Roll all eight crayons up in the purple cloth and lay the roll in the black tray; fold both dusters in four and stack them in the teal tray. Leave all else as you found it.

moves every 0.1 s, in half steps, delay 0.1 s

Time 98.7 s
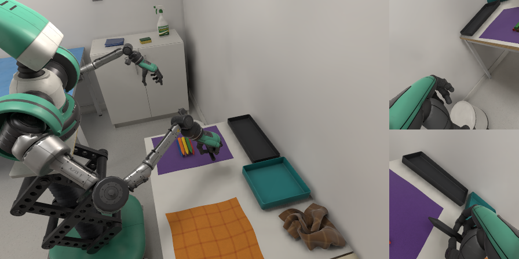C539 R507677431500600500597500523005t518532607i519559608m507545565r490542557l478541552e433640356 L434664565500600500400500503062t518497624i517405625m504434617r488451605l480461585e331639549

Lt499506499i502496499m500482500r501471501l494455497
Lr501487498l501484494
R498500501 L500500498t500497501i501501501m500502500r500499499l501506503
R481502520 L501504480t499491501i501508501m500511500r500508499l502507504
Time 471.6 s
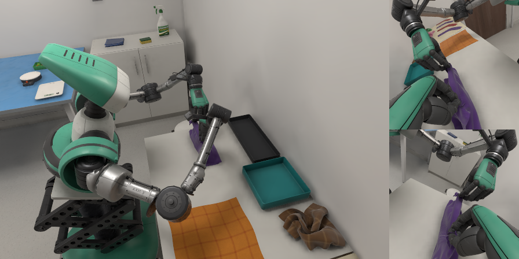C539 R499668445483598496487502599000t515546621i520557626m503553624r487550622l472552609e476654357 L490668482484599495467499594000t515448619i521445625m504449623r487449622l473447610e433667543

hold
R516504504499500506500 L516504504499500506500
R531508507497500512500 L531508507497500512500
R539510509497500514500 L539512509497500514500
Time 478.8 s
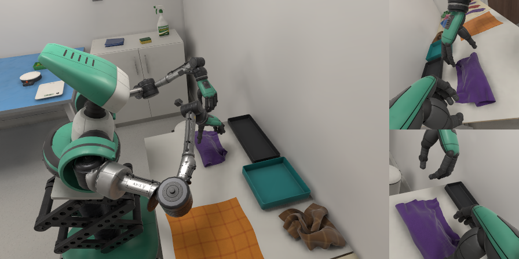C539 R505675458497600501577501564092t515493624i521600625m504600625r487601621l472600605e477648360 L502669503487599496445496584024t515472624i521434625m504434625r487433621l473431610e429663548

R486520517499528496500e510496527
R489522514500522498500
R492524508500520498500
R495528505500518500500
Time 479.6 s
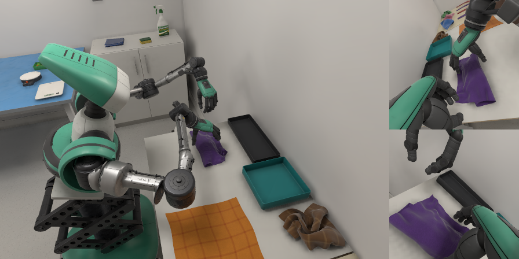C539 R502685463502600501593498537092t515493624i521600625m504600625r487601621l472600605e480651368 L502669503487599496445496584024t515472624i521434625m504434625r487433621l473431610e429663548

R500514500
hold
hold
hold
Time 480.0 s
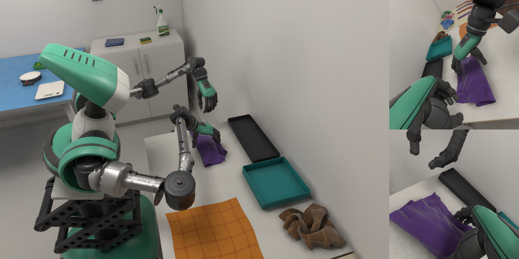C539 R502689463502600501593498538092t515493624i521600625m504600625r487601621l472600605e480653368 L502669503487599496445496584024t515472624i521434625m504434625r487433621l473431610e429663548

R504512499500500502500
R508524500499500504500
R506524501
R501518502
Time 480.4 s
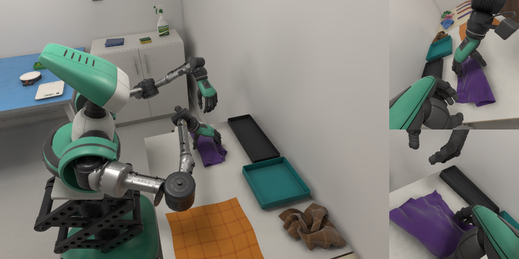C539 R502691463501600501593499538092t515493624i521600625m504600625r487601621l472600605e480654368 L502669503487599496445496584024t515472624i521434625m504434625r487433621l473431610e429663548

R500514500500500500500
R500512500t500502500i500497500m500497500r500497500l500498501
R498508500t500503501i500498501m500498501
Rt500508502i500496501m500497501r500494500l500495502
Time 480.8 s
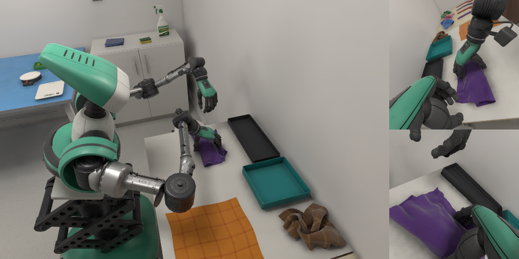C539 R503695463500600500593500538091t515494625i521599625m504600625r487600621l472600605e479656368 L502669503487599496445496584024t515472624i521434625m504434625r487433621l473431610e429663548

Rt500503500i500496500m500496500r500496500l500497501
R496498499t500503499i500498499r500495500l500498501
Rt500498498i500498499m500496499l500498501e500492498
Rt500502499i500496500m500495500r500495500l500495502
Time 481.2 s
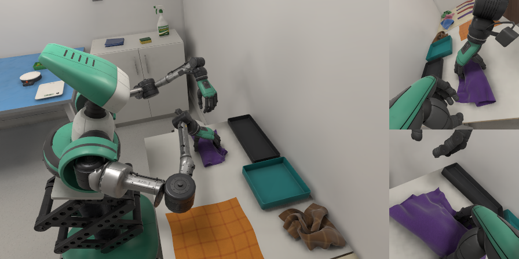C539 R502695463500600501593500538081t515499625i521595626m504595625r487594621l472596606e479656368 L502669503487599496445496584024t515472624i521434625m504434625r487433621l473431610e429663548

R498500500t500504500i500494500m500495500r500496500l500498501
R496500499t500505500i500494500m500495500l500497501
Rt500505500i500495500m500495500r500496500l500496501
Rt500505500i500495500m500495500
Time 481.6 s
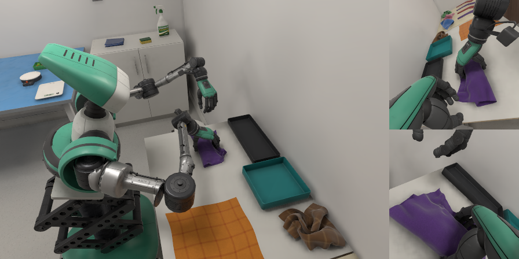C539 R502695463500600501593500538074t515502624i521590625m504590625r487590621l472592608e479655368 L502669503487599496445496584024t515472624i521434625m504434625r487433621l473431610e429663548

Rt500506500
Rt500503500i500498500m500499500r500497500l500498500
Rt500509501i500496501m500498500r500495500l500496500
Rt500515501i500493501m500496500
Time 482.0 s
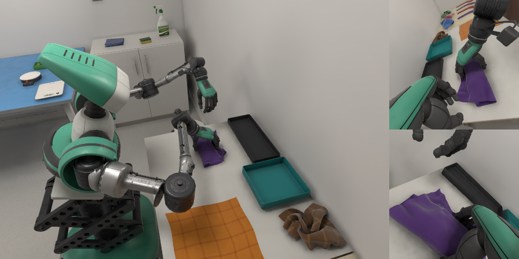C539 R502695463500600501593499538072t515501624i521589625m504588625r487587621l472588609e479655368 L502669503487599496445496584024t515472624i521434625m504434625r487433621l473431610e429663548

Rt500518500i500491500
hold
hold
Rt500516500m500496500
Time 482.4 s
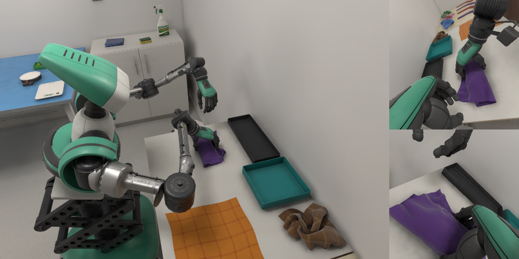C539 R502695463500600501593500538068t516504625i521587625m504587625r487586621l472584609e479655368 L502669503487599496445496584024t515472624i521434625m504434625r487433621l473431610e429663548

hold
Ri500491500
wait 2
R500496500
R500492500
R500488500
R498486500
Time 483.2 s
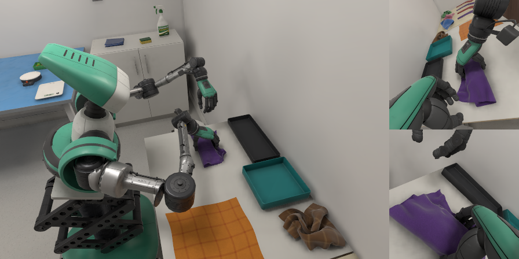C539 R502695463500600501593500538068t516504625i521587625m504587625r487585621l472584609e479655368 L502669503487599496445496584024t515472624i521434625m504434625r487433621l473431610e429663548

R500484500
R500486498r500498500
Rt500512499m500497499r500497500l500498500
Rt500506500i500495500r500496500l500497500
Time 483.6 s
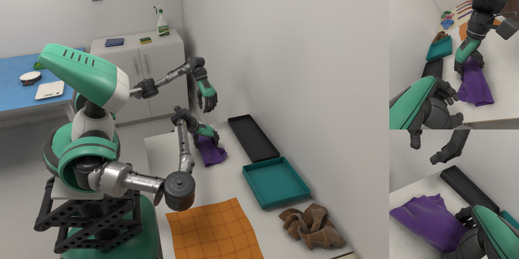C539 R502692463500600501593499538062t515509625i521586625m504585625r487583621l472584609e480653368 L502669503487599496445496584024t515472624i521434625m504434625r487433621l473431610e429663548

R500502500t500505499i500495500m500498500l500496500
Rt500506499m500497500r500497500
hold
Ri500494500r500498500l500499500
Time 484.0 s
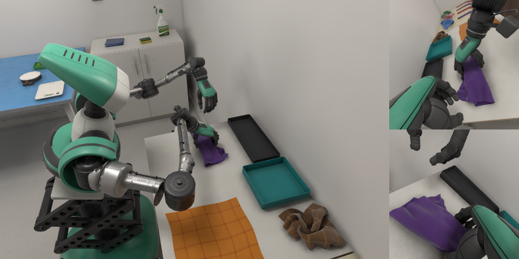C539 R502691463500600501593500538058t515510624i521584626m504583625r487579621l472580609e480653368 L502669503487599496445496584024t515472624i521434625m504434625r487433621l473431610e429663548

Rt500507500m500497500l500498500
hold
Rt501508500r500499500
Ri500495500
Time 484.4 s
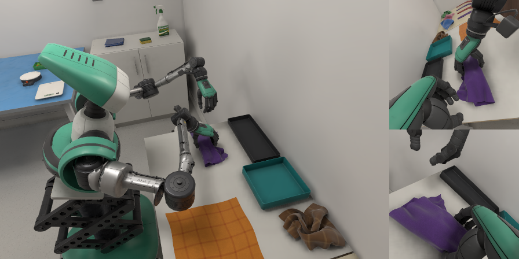C539 R502691463500600501593500538057t515510624i521582626m504582625r487577621l472578609e480653368 L502669503487599496445496584024t515472624i521434625m504434625r487433621l473431610e429663548

Rm500498500r500499500l500499500
Rt500508500m500497500r500499500
hold
Ri500495499r500499500
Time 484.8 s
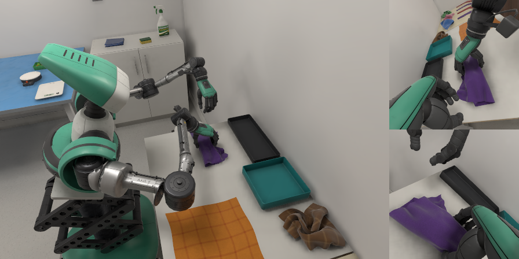C539 R502691463500600501593499538055t515511624i521581626m504581625r487576621l472578609e480653368 L502669503487599496445496584024t515472624i521434625m504434625r487433621l473431610e429663548

hold
Rt500509499r500499500l500499500
Rm500497500r500499500
hold
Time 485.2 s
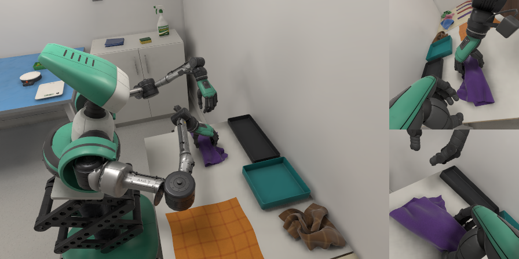C539 R502691463500600501593499538053t515511625i521578625m504581625r487575621l472577609e480653368 L502669503487599496445496584024t515472624i521434625m504434625r487433621l473431610e429663548

Ri500497500m500496499r500498500l500499500
hold
hold
Rt500509500m500497500
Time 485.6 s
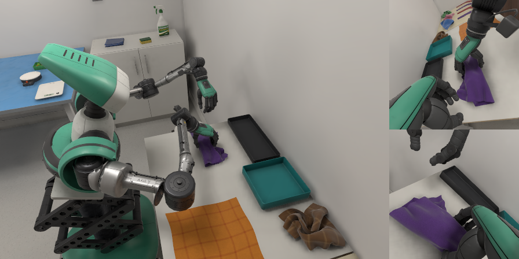C539 R502691463500600501593499538052t515512624i521578625m504580625r487574622l472576609e480653368 L502669503487599496445496584024t515472624i521434625m504434625r487433621l473431610e429663548

Ri500496500
Rl500499500
Rm500497500
Rt500509499
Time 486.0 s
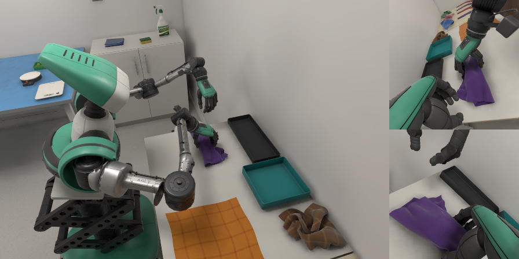C539 R502691463500600501593499538051t515512625i521577625m504580625r487574622l472576609e480653368 L502669503487599496445496584024t515472624i521434625m504434625r487433621l473431610e429663548

Rr500498500
R502500500
R502494500l500499500
R504490499t500509499i500496499m500497499
